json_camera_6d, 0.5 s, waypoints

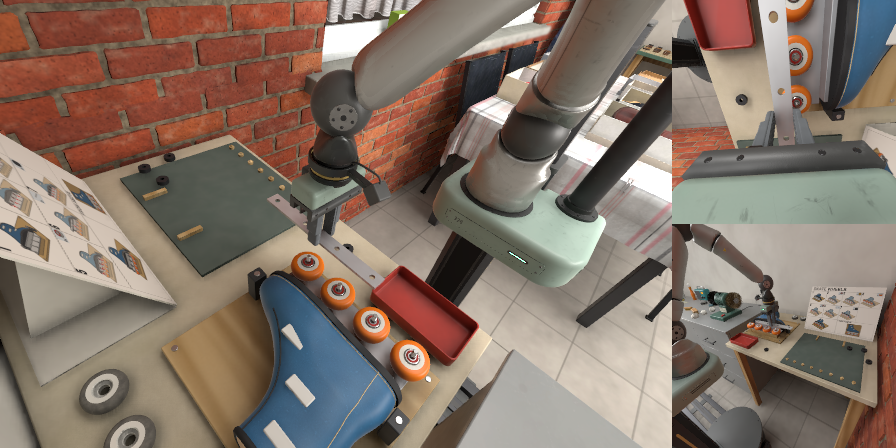R -24 14 552, -14 72 68, -68 43 -59, 25. Base. Camera 526, 14 -71 -69
{"arm": {"position": [-0.024, 0.014, 0.552], "rotation": [0.716, 0.551, -0.429, -0.684, 0.430, -0.590], "gripper": 0.025}, "base": [0.000, 0.000, 0.000]}

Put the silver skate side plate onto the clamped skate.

{"arm": {"position": [0.033, 0.088, 0.503], "rotation": [0.705, 0.552, -0.445, -0.696, 0.421, -0.581], "gripper": 0.000}, "base": [0.000, 0.000, 0.000]}
